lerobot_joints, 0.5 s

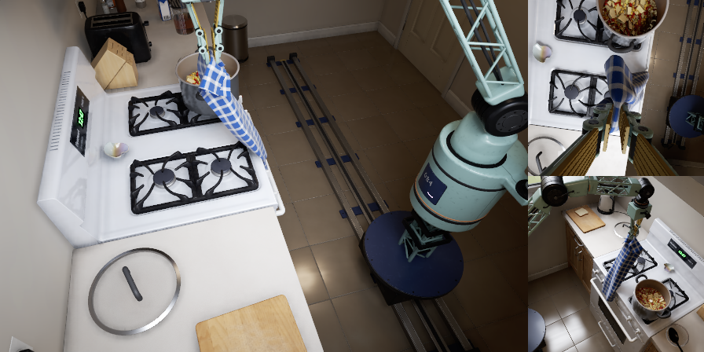R joints 16 36 60 0 84 73, 884 -254 1341, 0 -1 -100, -100 -1 0, 12. Torso joints 157. Camera 968 652 1867, -17 -63 -76, -97 25 0
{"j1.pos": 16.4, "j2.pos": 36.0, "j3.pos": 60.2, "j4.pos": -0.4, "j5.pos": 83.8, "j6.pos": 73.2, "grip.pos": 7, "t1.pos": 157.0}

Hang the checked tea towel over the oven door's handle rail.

{"j1.pos": 14.3, "j2.pos": 34.7, "j3.pos": 62.3, "j4.pos": -0.1, "j5.pos": 83.1, "j6.pos": 75.2, "grip.pos": 4, "t1.pos": 157.0}
